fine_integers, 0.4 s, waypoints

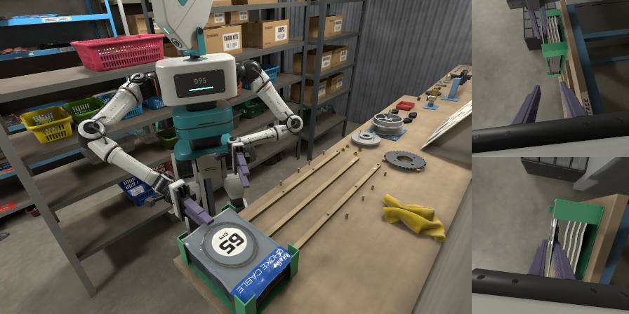R 652 -81 83, 87 48 -5, -5 -3 -100, 16. L 463 86 76, 100 -8 -4, -4 -3 -100, 45. Base. Camera 1199 -107 610, -85 19 -50, 25 97 -7
65194,-8134,8263,-14530,8555,-8131,1634,46302,8579,7573,-12206,12823,-12696,4520,0,0,0

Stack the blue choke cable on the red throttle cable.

60515,-10961,8327,-14521,8555,-8134,1625,46299,8584,7582,-12205,12822,-12696,4520,5,-4,-4
